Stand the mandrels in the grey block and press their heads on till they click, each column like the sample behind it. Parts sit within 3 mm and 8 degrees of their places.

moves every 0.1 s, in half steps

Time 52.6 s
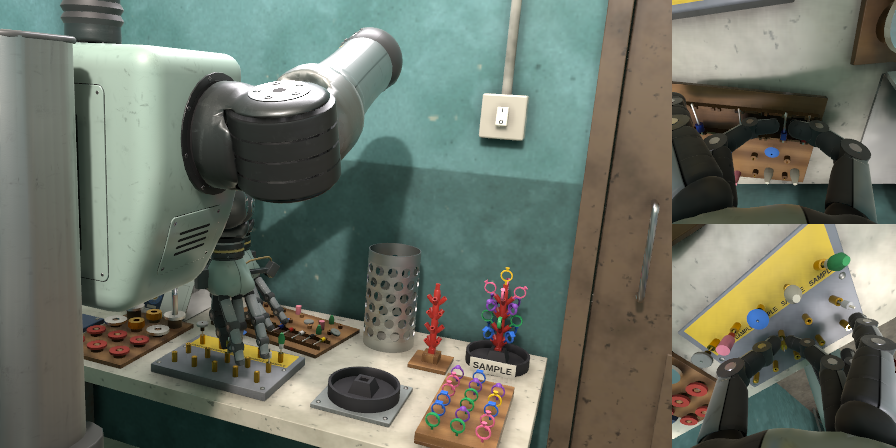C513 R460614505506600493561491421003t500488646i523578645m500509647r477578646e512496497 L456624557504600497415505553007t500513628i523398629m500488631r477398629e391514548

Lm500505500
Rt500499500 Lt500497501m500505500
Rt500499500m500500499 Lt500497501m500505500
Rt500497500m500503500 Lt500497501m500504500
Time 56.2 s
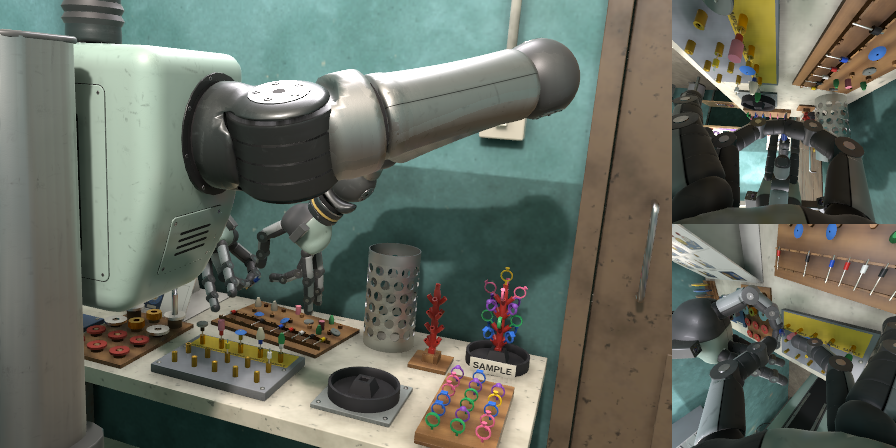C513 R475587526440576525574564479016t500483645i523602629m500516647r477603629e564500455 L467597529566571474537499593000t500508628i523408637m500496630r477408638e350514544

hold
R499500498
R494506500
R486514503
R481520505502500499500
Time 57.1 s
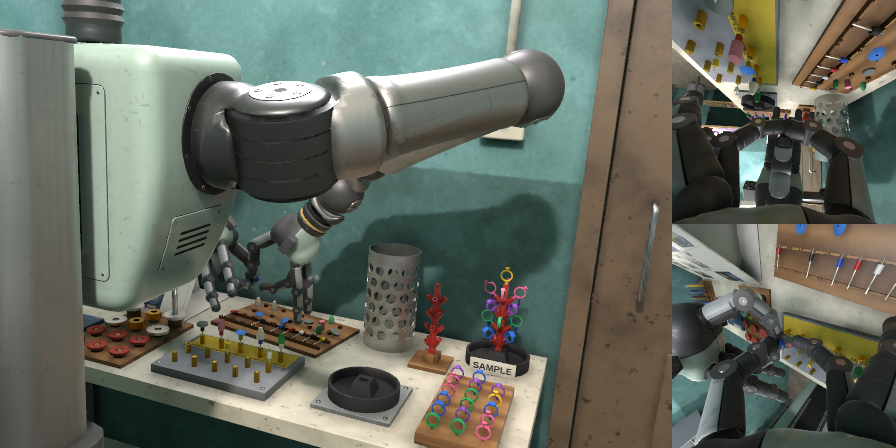C513 R470593528441576525574564480016t500483645i523602629m500516647r477603629e561503461 L467597529566571474537500593000t500508628i523409638m500496630r477408638e350514544

hold
Rt500501500m500499500 Lt500497497i500501501
Rt500505500m500496500 Li500503502m500503500r500498498
R499500498m500495500 Li500504503r500498499
Rt500505500m500495500 Li500504503r500499499
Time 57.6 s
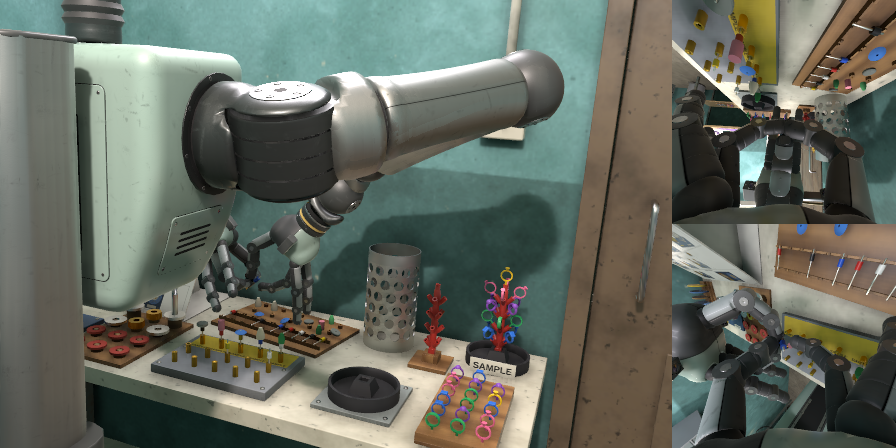C513 R470593528440576525574564480011t500485645i523602629m500513647r477603629e561503461 L467597529566571474537500593000t500508628i523411639m500496631r477409639e350514544

Rt500506500m500495500 Li500504502
Rt500506500m500495500 Lt500496497i500503502m500503499
Rt500506499m500495500 Lt500495497i500502501r500503502
Rt500508499m500500499 Li500499500
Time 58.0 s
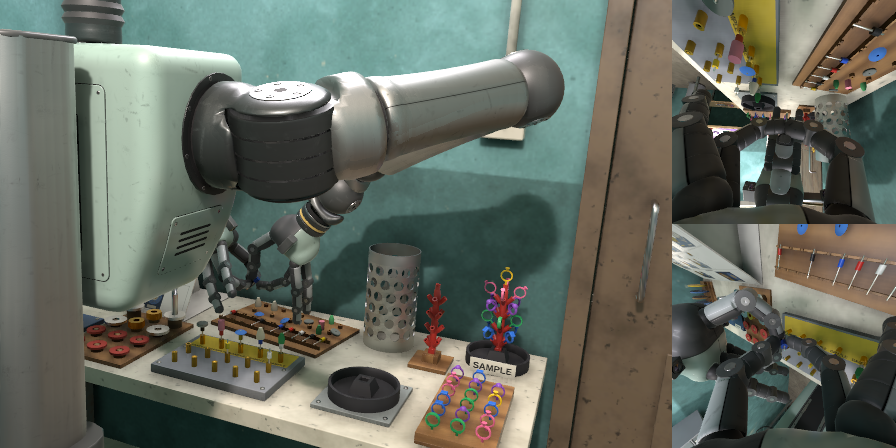C513 R470593528440576525574564480006t500487646i523602629m500510647r477603629e561503461 L467597529566571474537500593000t500508629i523415642m500496631r477408638e350514544

Rt500505497i500499501m500494497r500499501 Li500498499
Rt500508496i500497503m500489495r500495504 Li500497498r500501500
Rt500510495i500495505m500484493r500494505 Li500497498r500499499
Ri500494505m500486494r500494505 Li500497498
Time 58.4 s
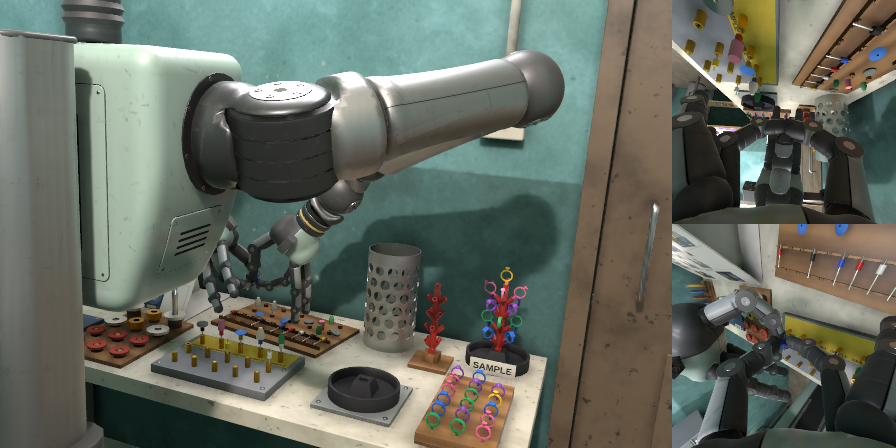C513 R470593528440576525574564480003t500488646i523600632m500509646r477598633e561503461 L467597529566570474537500593000t500508629i523412640m500496631r477411639e350514544

Ri500494505r500494505 Li500497498
Ri500494505r500494505
Ri500493505r500493505
Rr500493504 Lt500496497
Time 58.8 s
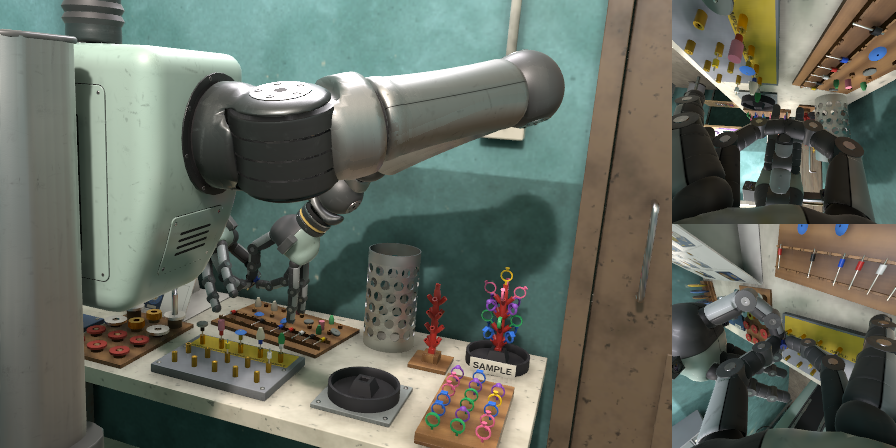C513 R470593528440576525574565480003t500488646i523594637m500509646r477592637e561503461 L467597529566570474537500593000t500508629i523410639m500496631r477410639e350514544

Ri500495504r500494504 Lt500498499m500501500
Ri500494503r500494504 Lt500501500i500501500m500499500
Ri500495503m500488495r500493504
Rr500496502 Lm500499500
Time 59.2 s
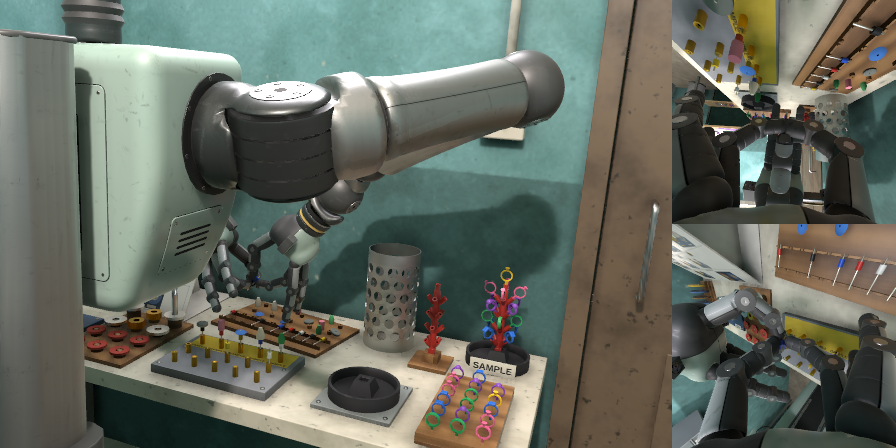C513 R470593528440576525574564480003t500488646i523586642m500508646r477585642e561503461 L467597529566570474537500593000t500509630i523411639m500496631r477410639e350514544

Ri500496502 Lt500501499m500498500
Rr500499500 Lt500503499m500497500
Rr500498501 Lt500507499i500497498m500492499r500497498
Ri500497501r500497501 Lt500509499i500492495m500492500r500493495
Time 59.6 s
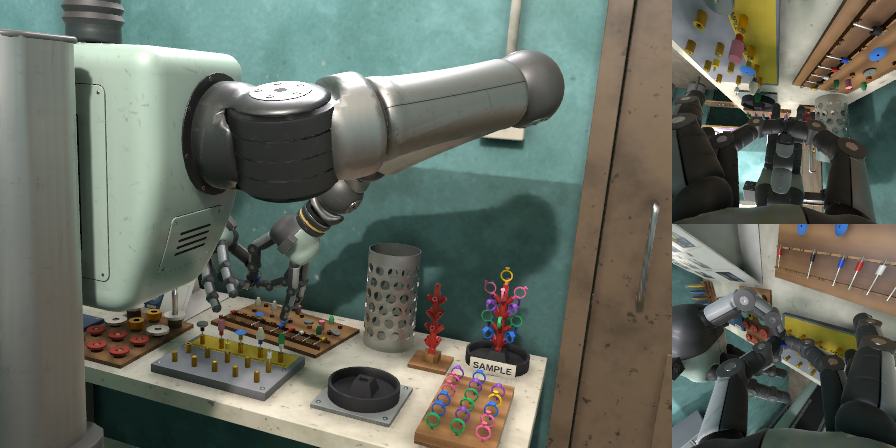C513 R470593528440576525574564480003t500488645i523582643m500508646r477582644e561503461 L467597529566571474537500593002t500512630i523410638m500492631r477409638e350514544

Lt500508499i500490493r500491493
Rt500510496i500497501r500497501 Li500491494m500497500r500491493
Lt500500499i500494495
Lt500497500i500496497r500496497
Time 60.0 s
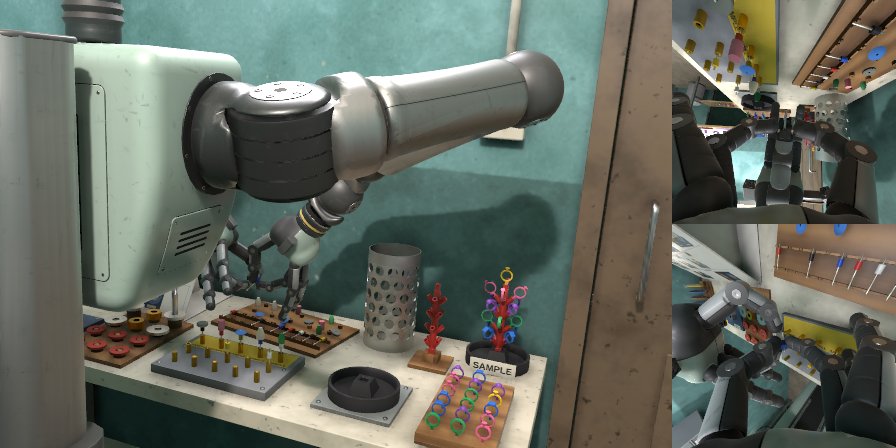C513 R470593528441576525574564480002t500489645i523579644m500509647r477579645e561503461 L467597529566571474537499593015t500519629i523399630m500487631r477400631e350514544

R512488491499502498500 L489496504
R527478486496504495500 L476490516501498502500i500497497r500499499
R537480473494514489500e508470471 L479490529502490506500i500498498
R539490462491524482500e503464475 L488494543502478512500t500499500
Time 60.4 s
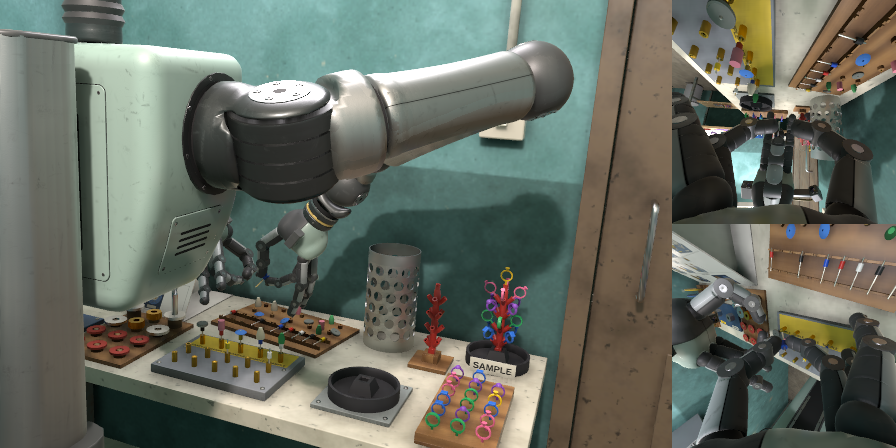C513 R475590525445579526575560474002t500489645i523579645m500509647r477578645e563499457 L463595533565572477534500594012t500516629i523399630m500486631r477399630e347512542

R533500451484536474500 L493502560503466520500i500498498r500498498
R523510442477544468500 L493508571504456526500
R508518441475548467500 L490514570502450529500e547472512
R496522444471550468500 L490516568499446530500
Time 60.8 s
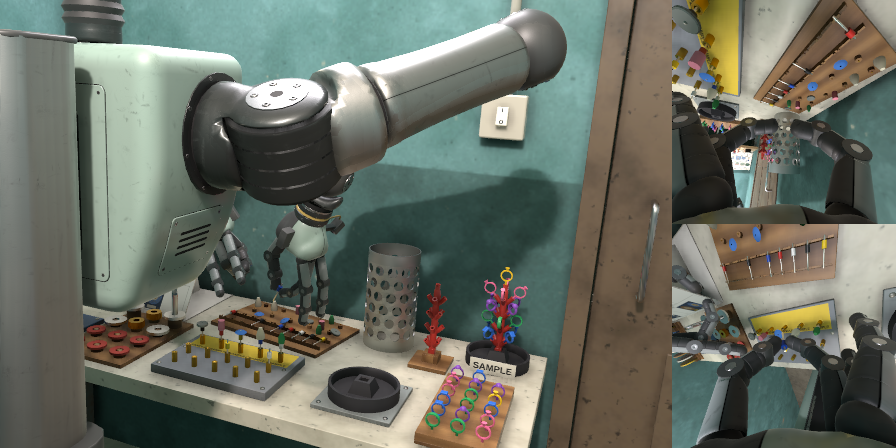C513 R481592513472592526573538443002t500489645i523579645m500509647r477578645e558489460 L461597548556583497503502600012t500516629i523399631m500486631r477399631e352507544

R485528448468552472500e402458597 L489520560495446532500
R473532452465552475500 L488524552493446533500
R464536462464548477500 L488526543491444531500
R460536473466544483500 L488528537487446528500
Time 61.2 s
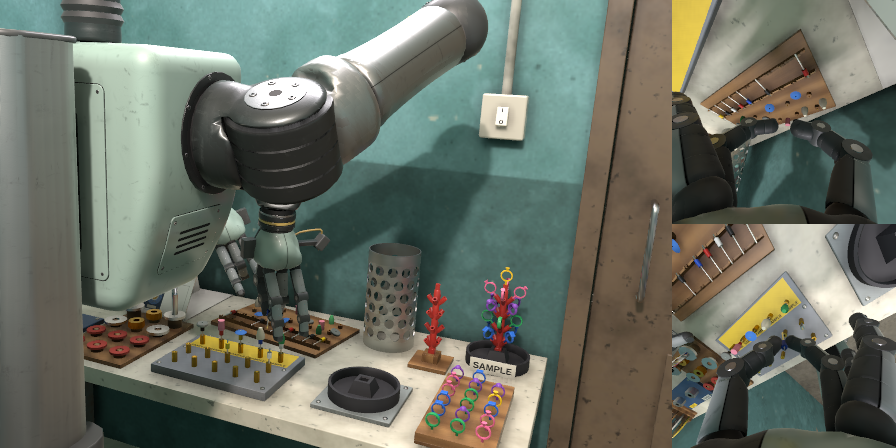C513 R477600503498600507549507413002t500489645i523579645m500509647r477578645e536484481 L458603561532594510461504592012t500516629i523399631m500486631r477399631e367504547

R458530486472536489500 L487532527485446527500
R463526497481524494500 L484534519482446526500
R477526500490512497500 L482534503480450520500e555516503
R493528498 L481534488479454519500e537522503
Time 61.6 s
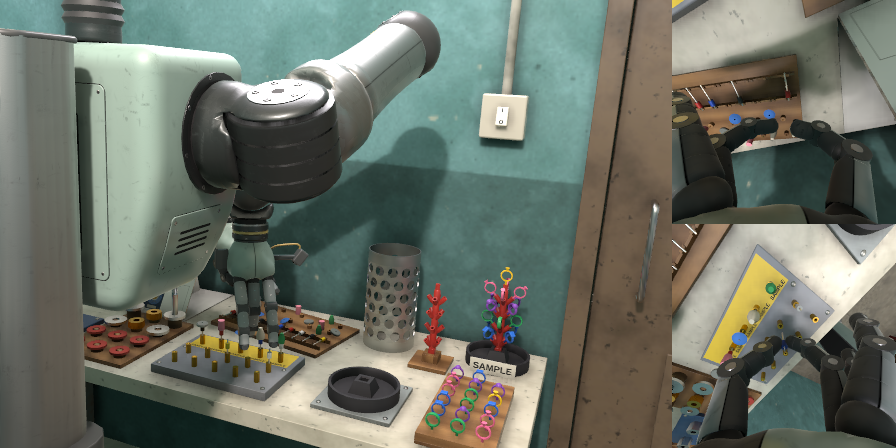C513 R469606501503600491531490405002t500489645i523579645m500509647r477578645e525491491 L454611565511599504428505569012t500516629i523399631m500486631r477399631e381507548

R501518497 L481530477485466512500e522526502
L486526473490478508500
L491524482495488504500
R499498498 L497524493
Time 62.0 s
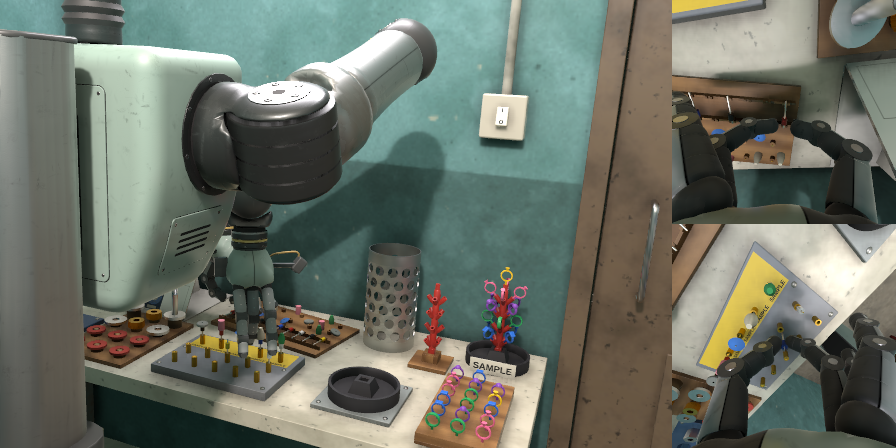C513 R469609501503600491531490405002t500489645i523579645m500509647r477578645e524492492 L451618561504600497415505553012t500516629i523399631m500486631r477399631e383512549

L499516498
hold
hold
hold
hold
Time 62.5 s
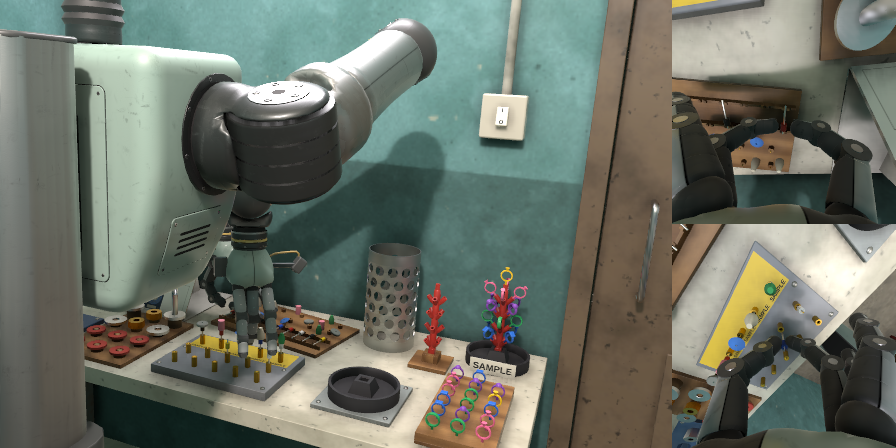C513 R469609501503600491531490405002t500489645i523579645m500509647r477578645e524492492 L451620561504600497415505553012t500516629i523399631m500486631r477399631e384513549

R502502499
R502506499
R501508497
R499510498
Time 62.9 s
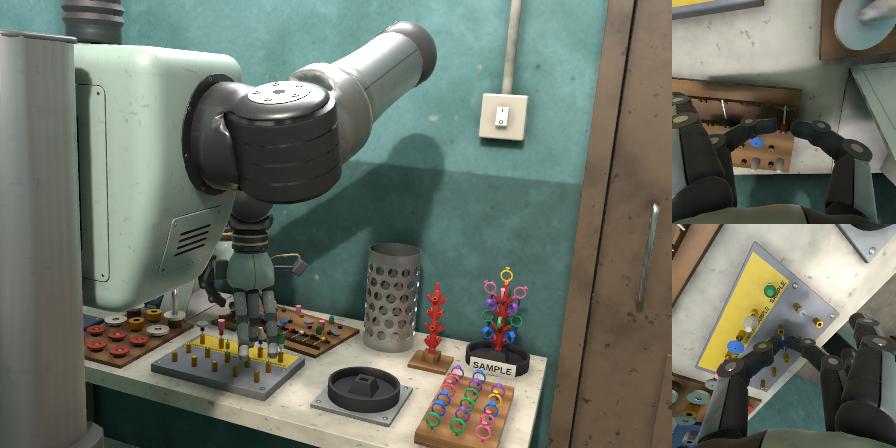C513 R470610501503600491531490405002t500489645i523579645m500509647r477578645e524493492 L451620561504600497415505553012t500516629i523399631m500486631r477399631e384513549

R499510498
R499510498
R499510498
R499510498
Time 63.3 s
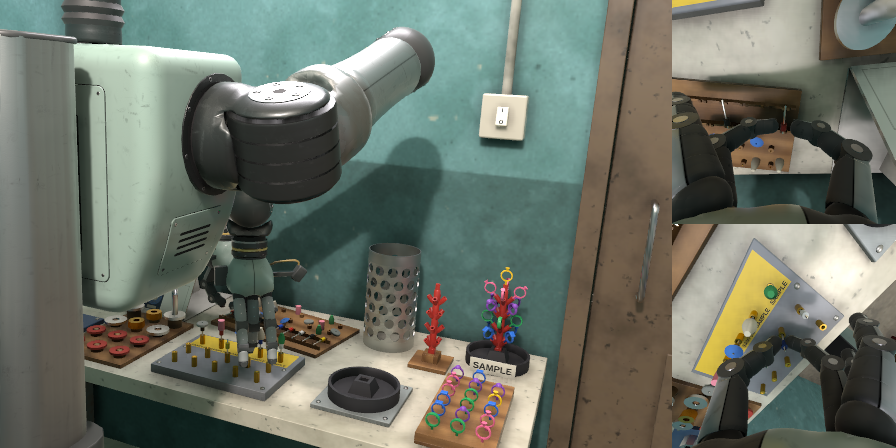C513 R469613502503600491531490405002t500489645i523579645m500509647r477578645e524495493 L451620561504600497415505553012t500516629i523399631m500486631r477399631e384513549

R501510497
R501510497
hold
hold
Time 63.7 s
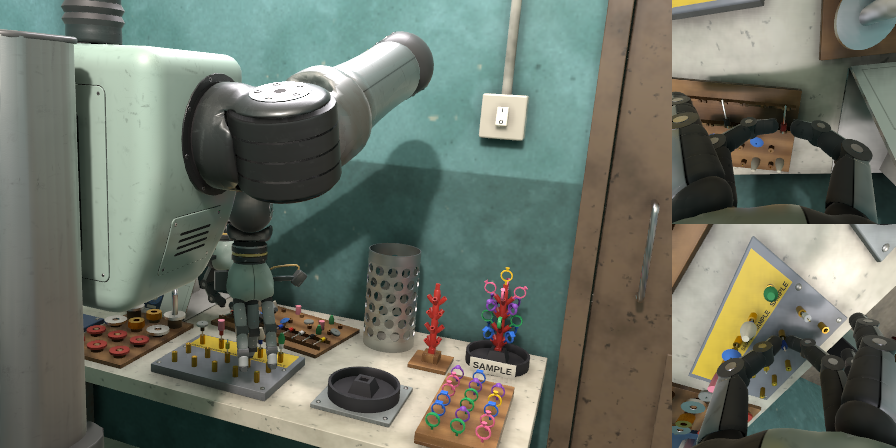C513 R470615502503600491531490405002t500489645i523579645m500509647r477578645e524497493 L451620561504600497415505553012t500516629i523399631m500486631r477399631e384513549

hold
Rt500510495i500499501m500484492 L500508496
Rt500511495 L500516496
L501518497
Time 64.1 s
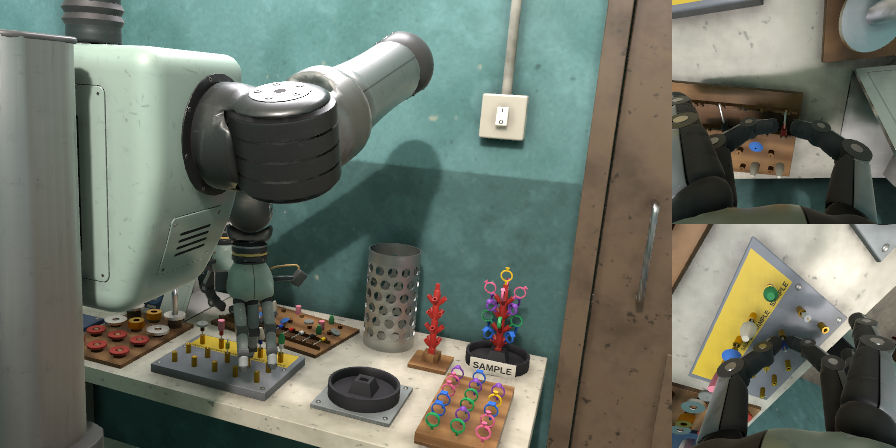C513 R470615502503600491531490405002t500489645i523578645m500509647r477578645e524497493 L451622560504600497415505553012t500516629i523399631m500486631r477399631e384514549

L502516499500500500500
L499512498
L499504498
L499500498r500498499
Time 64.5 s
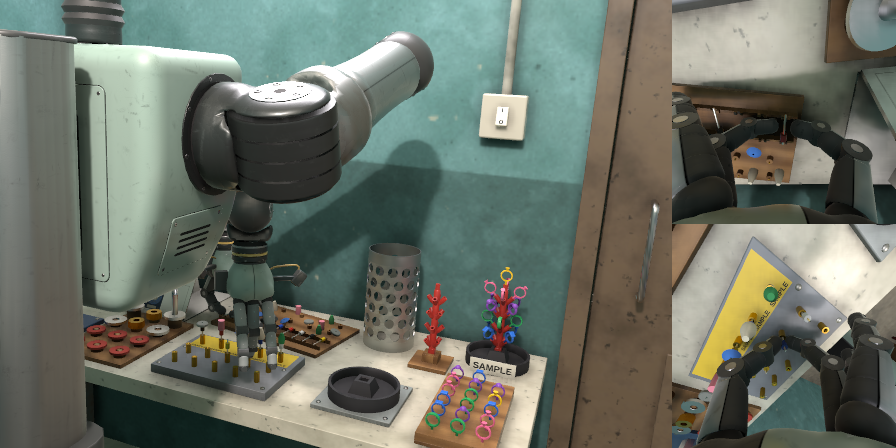C513 R470615502503600491531490405002t500489645i523578645m500509647r477578645e524497493 L451625561504600497415505553012t500516629i523399631m500486631r477399631e385516549

Rt500508497m500487495 Lt500498500i500498498m500502500
Rt500503499m500496498 Lt500495500m500505500r500499499
Rt500499500m500501500
Lt500495500i500498498m500505500
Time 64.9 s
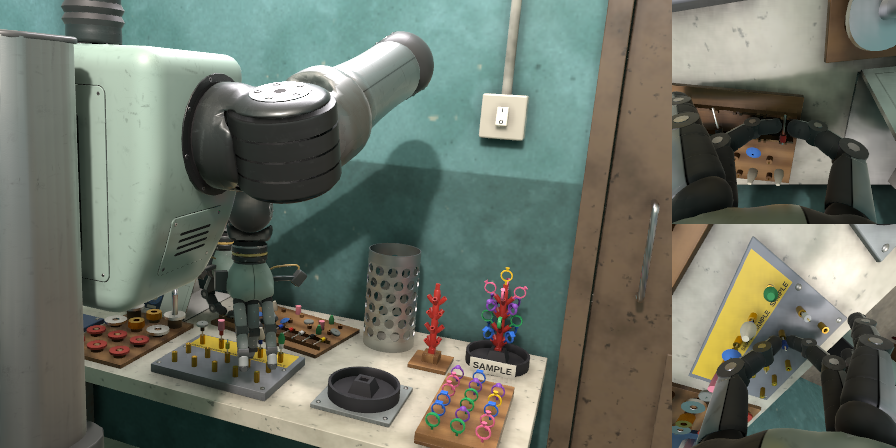C513 R470615502503600491531490405005t500488645i523578645m500511647r477578645e524497493 L451625561504600497415505553004t500512629i523400631m500490631r477397629e385516549

Rt500499500 Lt500496500m500505500
Rt500499500m500500499 Lt500496500m500505500
Rt500497499m500502499 Lt500496500
Rt500494499i500508496m500506499r500508496 Lt500500499m500502498
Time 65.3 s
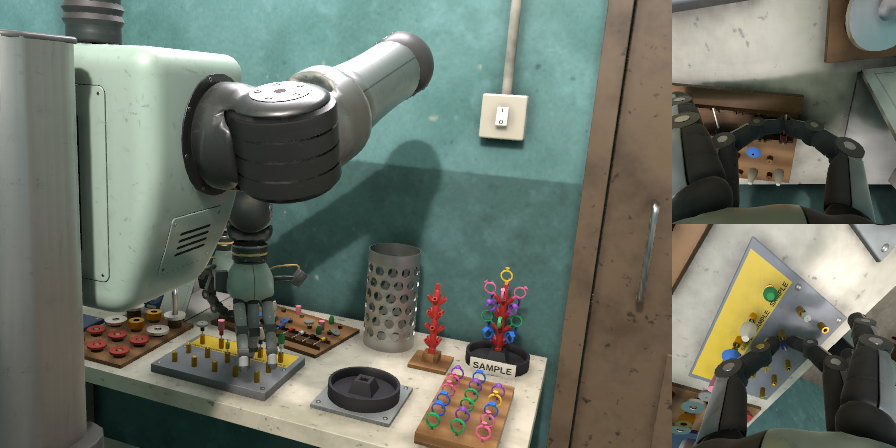C513 R470615502503600491531490405008t500486645i523578645m500512646r477578645e524497493 L451625561504600497415505553000t500509629i523400632m500494631r477397629e385516549

Ri500514492r500514492 Lt500499498i500499499m500505496r500503502
Rt500497500i500514492m500504500r500514492 Lt500497497i500502502m500508495r500506505
Ri500513491r500513491 Lt500497498i500505504m500505497r500506505
Ri500513491r500511493 Lm500503500r500506505
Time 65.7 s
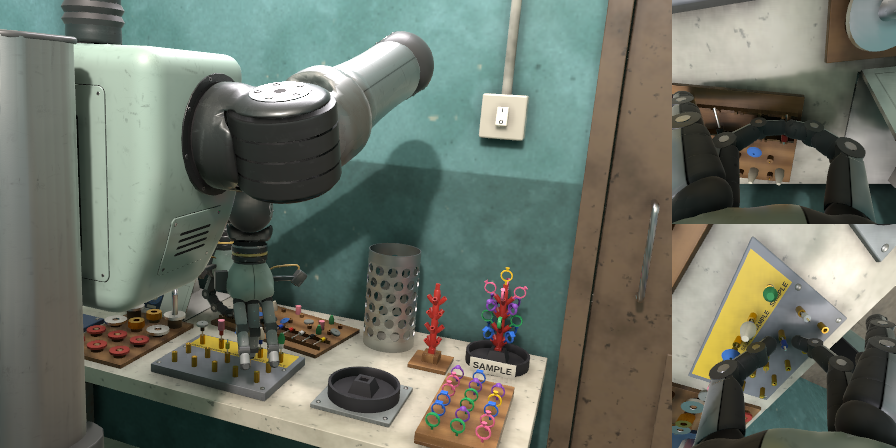C513 R470615502503600491531490405016t500482645i523594636m500516646r477594636e524497493 L451624560505600497416505553000t500509628i523404635m500496629r477401632e385516549

Ri500510492r500509494 Lm500502499r500506505
Rr500506495 Li500501501r500506505
Li500501501m500503499
Rr500502498 Li500501500r500504503
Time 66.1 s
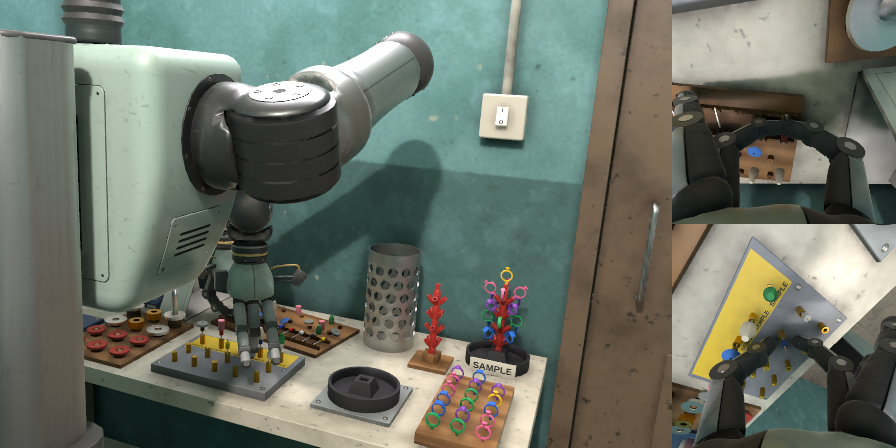C513 R470615502503600491531490405016t500482645i523602630m500516646r477599633e524497493 L451624560505600497416506553000t500509628i523405636m500496629r477402633e384516549

Ri500501499 L500494500i500499499r500502502
L503480503
L513472512503504501500
L530474527506510500500t500497499r500502501
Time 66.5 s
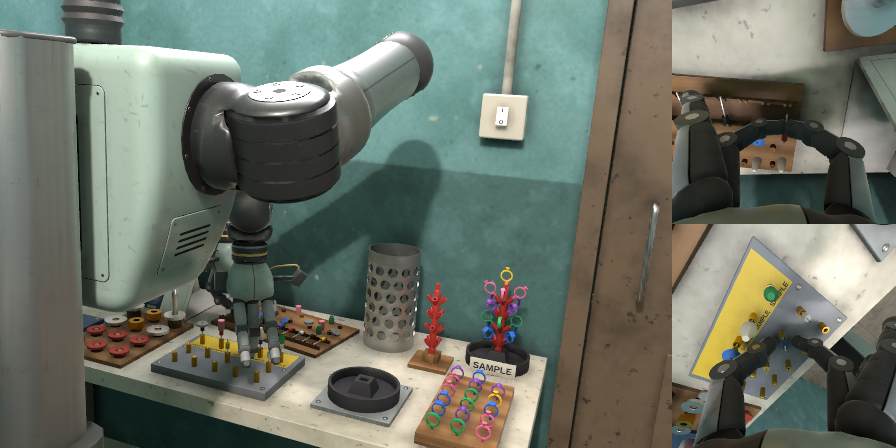C513 R469615502503600491531490405016t500482645i523602629m500516646r477600631e524497493 L453620563505600498417505555000t500509628i523408638m500497630r477404635e385514549

R501492497r500503497 L548474537511520494500i500498499r500502502
R505476496501498502500e505478492 L566468544517534489500i500499499r500504503e540478491
R513464495505494502500 L571462535521544483500r500505503
R529460493514484503500 L570460514522552479500r500503502
